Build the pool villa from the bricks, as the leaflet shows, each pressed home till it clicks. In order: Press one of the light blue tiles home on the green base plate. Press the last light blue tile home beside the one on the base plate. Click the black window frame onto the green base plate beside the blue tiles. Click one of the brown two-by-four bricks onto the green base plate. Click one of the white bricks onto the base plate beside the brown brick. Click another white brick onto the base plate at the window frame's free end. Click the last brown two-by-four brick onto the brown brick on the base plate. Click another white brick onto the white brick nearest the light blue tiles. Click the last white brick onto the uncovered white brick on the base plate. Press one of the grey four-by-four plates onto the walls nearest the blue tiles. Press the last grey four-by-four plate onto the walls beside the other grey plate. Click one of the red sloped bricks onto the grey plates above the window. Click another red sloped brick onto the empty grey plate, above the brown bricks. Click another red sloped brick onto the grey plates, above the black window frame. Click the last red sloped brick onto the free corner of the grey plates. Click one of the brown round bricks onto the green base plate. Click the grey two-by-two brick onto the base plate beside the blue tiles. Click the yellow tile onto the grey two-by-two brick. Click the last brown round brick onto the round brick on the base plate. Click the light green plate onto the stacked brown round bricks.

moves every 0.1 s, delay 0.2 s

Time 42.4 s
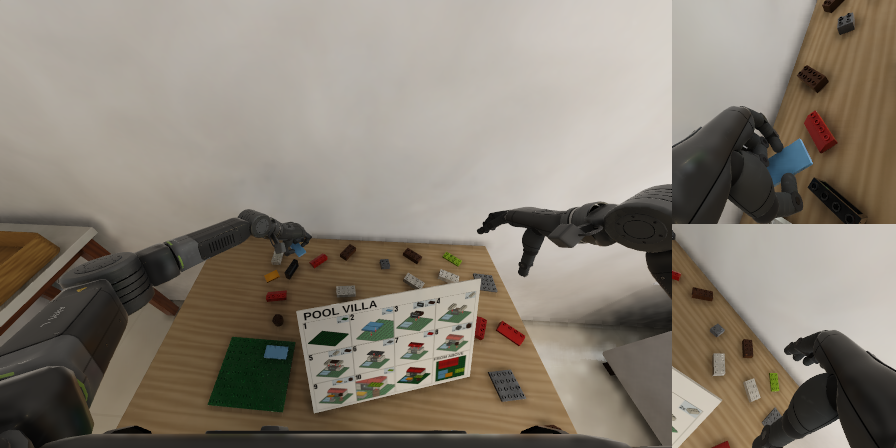C547 R591602322500600500474500596096t515488623i521606624m504606625r487607622l472604602e630586232 L466664367500600500422500438016t517475607i517433608m507455563r490458556l478459551e403591296 E500547

B505491543
B504494532
B502496521
hold
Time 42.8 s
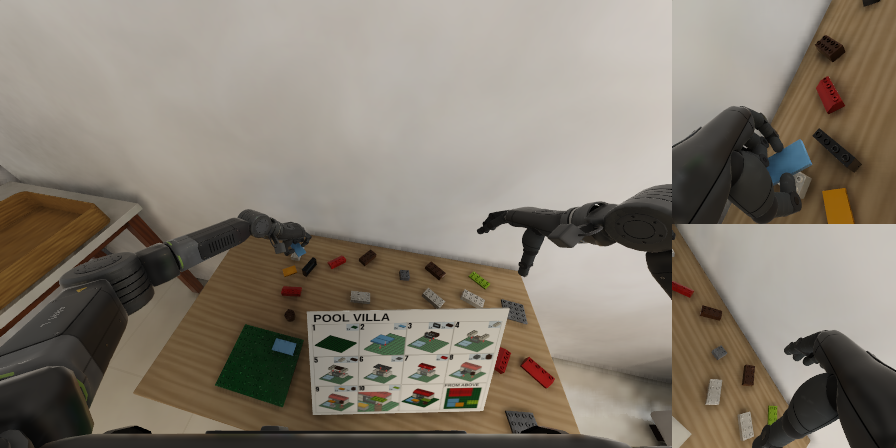C548 R591602322500600500474500596096t515488623i521606624m504606625r487607622l472604602e630586234 L466664367500600500422500437015t516475607i517433609m507455563r490457556l478459551e403591295 E500547

hold
hold
hold
hold
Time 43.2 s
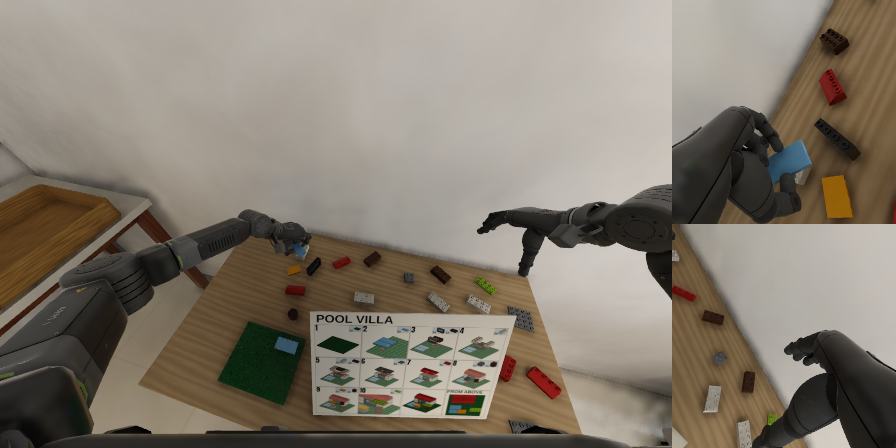C547 R591602322500600500474500596096t515488623i521606624m504606625r487607622l472604602e631586236 L466664367500600500422500437015t516475607i517433609m507455563r490457556l478459551e403591294 E500547

hold
hold
hold
L499491494500499500500
L498485486500497500500
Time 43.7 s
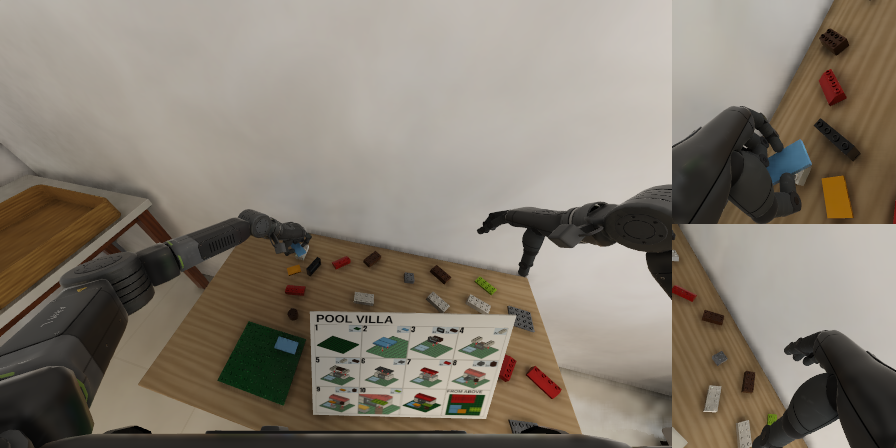C548 R591602322500600500474500597096t515488623i521606624m504606625r487607622l472604602e631586236 L466664367500600500422500437015t516475607i517433609m507455563r490457556l478459551e403591294 E500547

L497488470500494500500
L497497455500491500500
L497502446500489500500
L497504445500488499500
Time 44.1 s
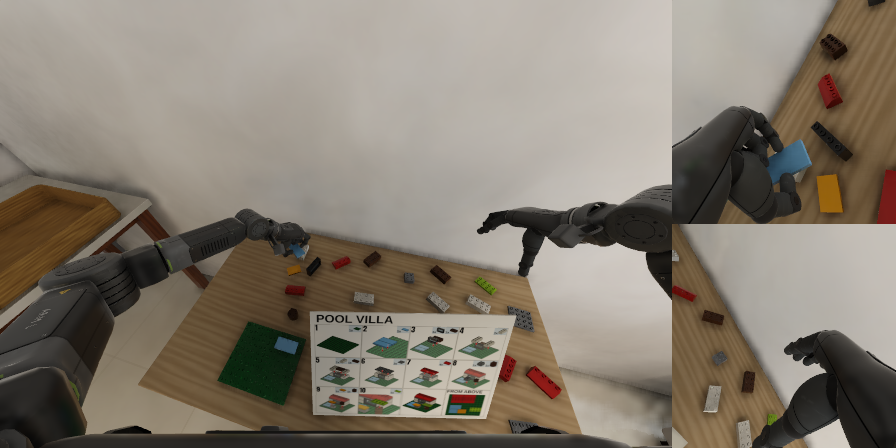C548 R591602322500600500474500596096t515488623i521606624m504606625r487607622l472604602e631586236 L465660361499600500425500434015t516475607i517433609m507455563r490457556l478459551e397589291 E500547

L497505446500487499500
L497505446499488500500
L497504447499488500500
L497504447500488500500
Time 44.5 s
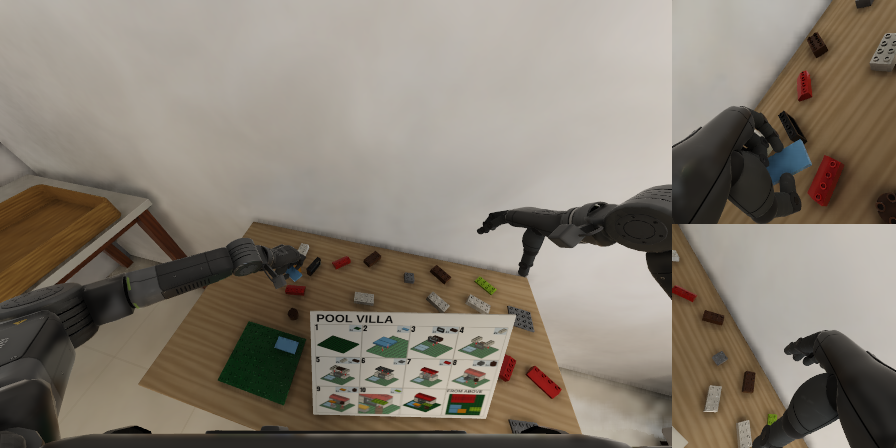C547 R591602322500600500474500596096t515488623i521606624m504606625r487607622l472604602e631586236 L464662339500600501437500422015t516475607i517433609m507455563r490457556l478459551e386593278 E500547

L497505446500488500500
L497505447500488500500e491508470
L496505447500488500500
L497506448500489500500
